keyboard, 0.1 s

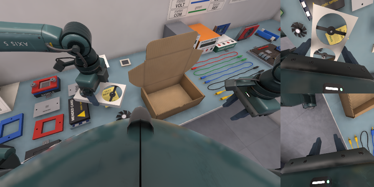R 324 367 187, 0 100 0, -11 0 99, 42. L -152 356 265, -1 100 1, 17 0 99, 97. Base. Head 0 54. Camera 477, 0 81 58, 100 0 0

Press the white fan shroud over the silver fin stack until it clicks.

L> d2 s4 x8
